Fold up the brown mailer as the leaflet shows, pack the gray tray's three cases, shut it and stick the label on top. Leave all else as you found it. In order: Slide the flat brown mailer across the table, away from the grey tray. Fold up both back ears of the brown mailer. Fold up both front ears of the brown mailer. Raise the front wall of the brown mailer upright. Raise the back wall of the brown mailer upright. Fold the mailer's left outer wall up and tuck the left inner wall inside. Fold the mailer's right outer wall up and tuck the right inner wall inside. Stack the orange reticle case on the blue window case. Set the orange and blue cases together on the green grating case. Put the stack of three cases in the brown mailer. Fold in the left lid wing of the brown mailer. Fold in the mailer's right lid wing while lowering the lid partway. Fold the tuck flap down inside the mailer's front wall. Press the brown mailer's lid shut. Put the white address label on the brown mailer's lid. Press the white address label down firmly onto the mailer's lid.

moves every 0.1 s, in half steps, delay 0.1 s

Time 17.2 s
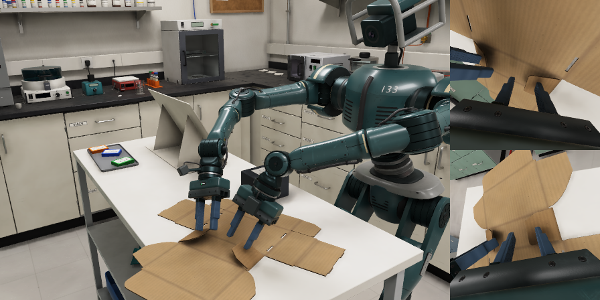C518 R485626475491580440425534557041e515566577 L506628462453587488576533444042e601558449

R473448519505500507500 L525446480495500493500
R478446526507500506500 L531444486495500493500
R503462559507500502500 L556462519497500493500
R531484593510498498500 L583486554502502493500e538462477
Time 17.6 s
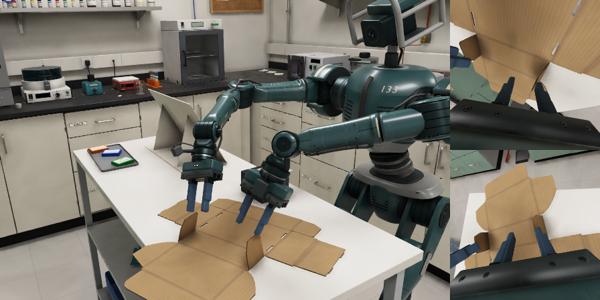C518 R481615481487582444423528558041e514560580 L513616459457589486577528443042e606550445

R537504614519496495500 L598504568508502486500e535468480
R536516617530494489500 L606516565511504479500
R532528618541492484500 L608528560515504471500
R530534624549492484500 L610534559517506466500
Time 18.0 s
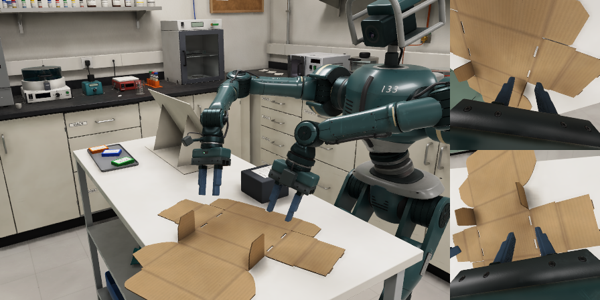C518 R488616505493591458423522559041e513554598 L535617473467594492578522442042e614544441

R527534622551490483500 L610536559518506463500
R524536615549490482500 L604538555516506464500
R516550571530494489500e500504500 L564552534510504477500e497522497
R505564526513498495500 L521564511e486530503
